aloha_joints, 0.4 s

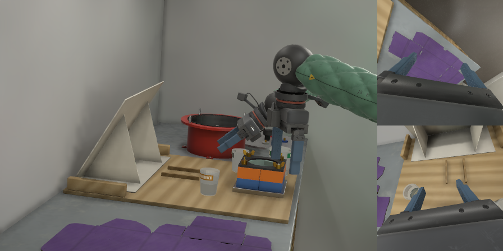R joints 116 60 -109 118 -126 73 78, 824 -337 135, 74 -18 -65, -23 -97 0, 77. L joints 111 39 -91 89 106 -102 51, 824 197 233, 0 0 -100, 0 100 0, 110. Torso joints 459. Base. Camera 1300 1447 576, -20 -96 -21, -98 19 7
[1.945, 0.684, -1.591, 1.551, 1.855, -1.787, 0.896, 1.00, 2.017, 1.039, -1.894, 2.056, -2.201, 1.269, 1.368, 0.70, 0.459, 0.000, 0.000, 0.000]

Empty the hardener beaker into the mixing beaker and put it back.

[1.947, 0.683, -1.590, 1.553, 1.856, -1.788, 0.899, 1.00, 1.992, 0.741, -1.915, 1.874, -2.147, 1.663, 1.829, 0.70, 0.458, 0.000, 0.000, 0.000]
